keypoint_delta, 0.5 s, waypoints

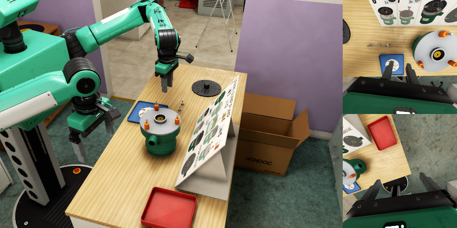R -199 553 561, 1 100 0, -45 0 -89, 110. L -13 657 996, 1 100 0, -46 1 -89, 36. Base. Camera 873, 0 63 78, 100 -1 0

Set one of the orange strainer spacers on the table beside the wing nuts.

R500500499500501500500501500 L457498434498500498498501498 B500500500
